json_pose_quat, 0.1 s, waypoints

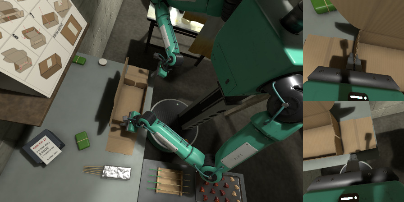R 367 -175 105, 38 -12 -92, -30 -95 0, 0. L 580 113 27, 54 -19 -82, -29 -96 2, 3. Base. Camera 635 343 876, -26 -38 -88, -96 15 23
{"right": {"position": [0.367, -0.175, 0.105], "rotation": [0.031, 0.968, -0.148, 0.202], "gripper": 0.000}, "left": {"position": [0.580, 0.113, 0.027], "rotation": [0.055, 0.944, -0.139, 0.294], "gripper": 0.003}, "base": [0.000, 0.000, 0.000]}

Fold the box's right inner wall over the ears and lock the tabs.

{"right": {"position": [0.338, -0.232, 0.065], "rotation": [0.052, 0.916, -0.134, 0.374]}, "left": {"position": [0.586, 0.117, 0.042], "rotation": [0.066, 0.944, -0.132, 0.296], "gripper": 0.000}, "base": [0.000, 0.000, -0.001]}
